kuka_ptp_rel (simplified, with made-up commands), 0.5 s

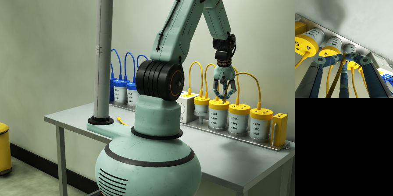R joints -9 29 103 3 29 -81, 548 99 203, 23 7 -97, 3 100 8, 8, tips 0 -12 144, 10 6 145, -10 7 145. Torso joints 315. Base. Camera -970 -802 676, 72 64 -27, 67 -75 0

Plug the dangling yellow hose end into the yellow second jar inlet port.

PTP_REL {A1 0.52, A2 10.67, A3 -21.08, A4 -14.72, A5 15.21, A6 16.07}
GRIP(43.3)
